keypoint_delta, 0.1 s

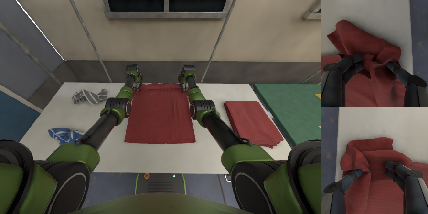R 200 698 694, 11 99 -6, 29 -9 -95, 50, tips 0 -36 146, 12 31 147, -12 31 147. L -197 699 699, -11 99 -6, 31 9 95, 53, tips 0 37 145, 12 -35 146, -12 -31 146. Base. Head 0 55. Camera 1503, 0 82 57, 100 0 0

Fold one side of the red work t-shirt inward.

R500501500501499496499500505t500502499i500497499m500497499 L500500500488497465512503536t500474493i500519496m500518495 B500500500 E500499
